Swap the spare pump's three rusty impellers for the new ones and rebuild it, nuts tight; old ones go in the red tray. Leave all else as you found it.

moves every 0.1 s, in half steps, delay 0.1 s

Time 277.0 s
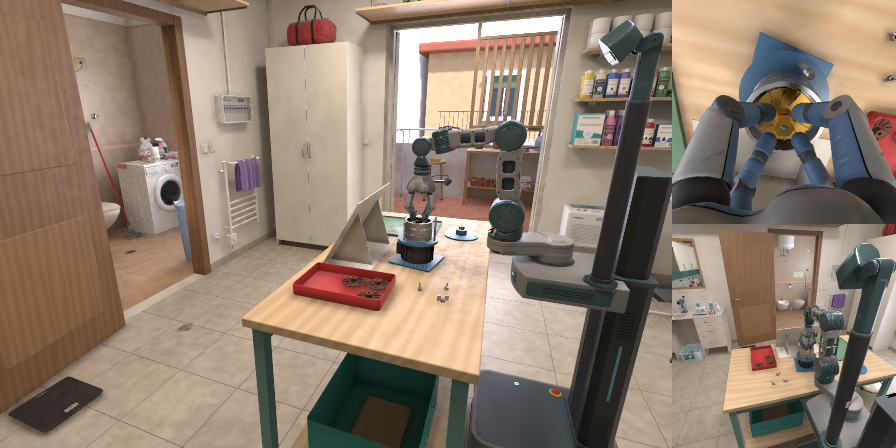C518 R578602597500600500423500436033t500474658i526500657m500526658r474500657e642525566

R500500500500382500500
R500500500500382500500
R500500500500382500500
R500500500500382500500e506500517
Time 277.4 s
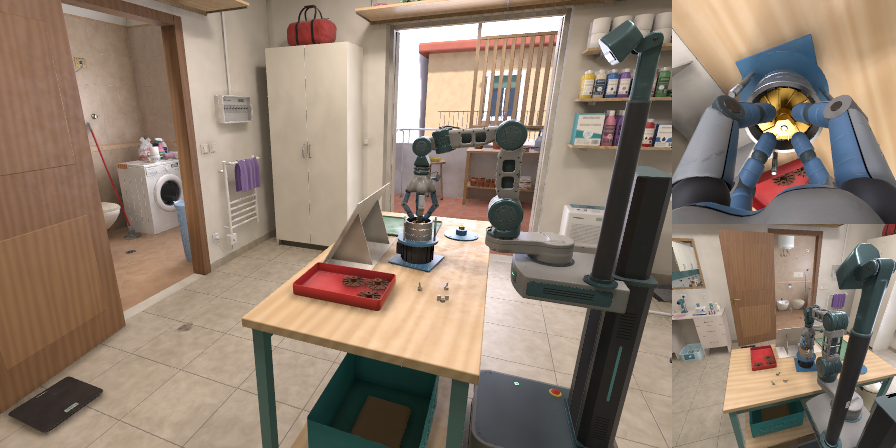C518 R578602597500600500500500400033t500474658i526500657m500526658r474500657e644525571

R500500500500382500500
R500500500500382500500
R502500502500408500500
R502500502500454500500
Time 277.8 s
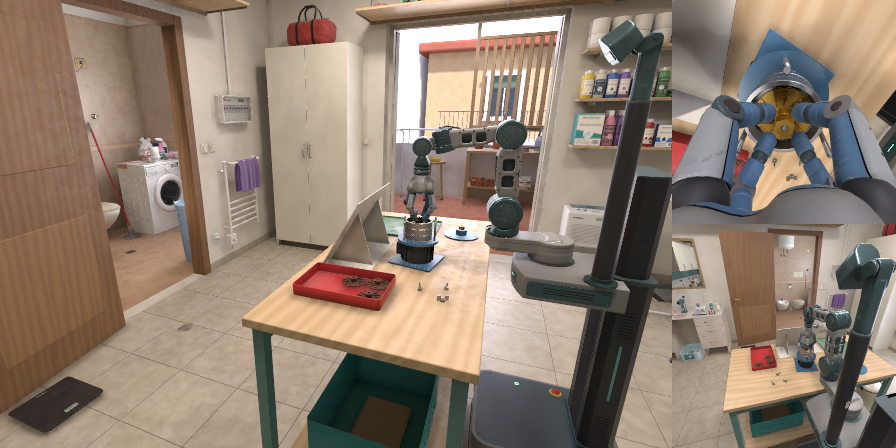C518 R578602597500600500575500434033t500474658i526500657m500526658r474500657e646525576

R500500498
hold
hold
hold
hold
